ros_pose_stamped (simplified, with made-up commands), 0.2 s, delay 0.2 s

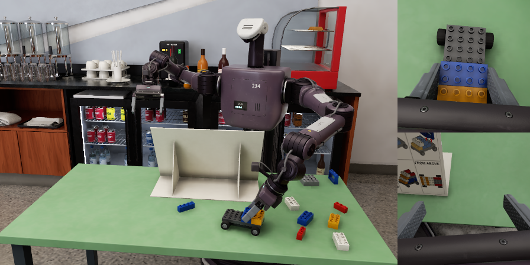R 344 -395 267, 60 28 -75, 46 -89 4, 110. L 621 173 51, 6 -57 -82, -100 -10 0, 63. Base. Camera 1603 459 633, -86 -41 -29, -43 90 1
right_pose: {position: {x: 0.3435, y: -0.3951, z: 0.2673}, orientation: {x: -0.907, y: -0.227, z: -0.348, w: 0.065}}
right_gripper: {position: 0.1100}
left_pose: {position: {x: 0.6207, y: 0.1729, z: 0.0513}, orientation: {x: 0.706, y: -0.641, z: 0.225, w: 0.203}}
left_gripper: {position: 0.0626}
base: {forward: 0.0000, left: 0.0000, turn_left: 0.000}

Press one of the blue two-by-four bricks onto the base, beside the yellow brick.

right_pose: {position: {x: 0.3449, y: -0.3946, z: 0.2676}, orientation: {x: -0.907, y: -0.227, z: -0.348, w: 0.065}}
left_pose: {position: {x: 0.6204, y: 0.1733, z: 0.0503}, orientation: {x: 0.707, y: -0.641, z: 0.220, w: 0.204}}
left_gripper: {position: 0.0776}
base: {forward: 0.0001, left: 0.0000, turn_left: 0.000}
